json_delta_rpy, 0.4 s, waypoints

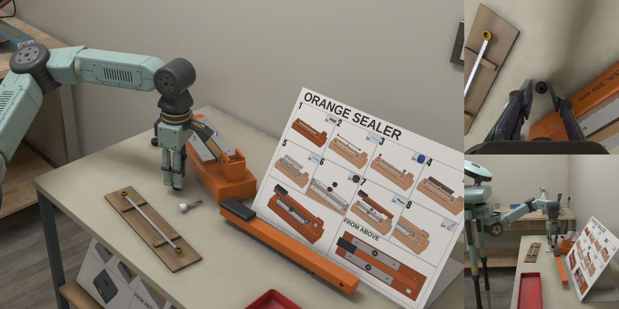R 644 -154 882, 0 0 -100, 92 40 0, 34. Base. Camera -86 -970 1630, 63 56 -53, 68 -73 3

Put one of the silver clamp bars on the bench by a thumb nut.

{"arm": {"position": {"x": 22.8, "y": -3.9, "z": 60.6}, "rotation": {"roll": -0.2, "pitch": 0.0, "yaw": -10.1}, "grip": 0.63}, "base": {"forward": -0.2, "left": 0.0, "turn_left": 0.0}}
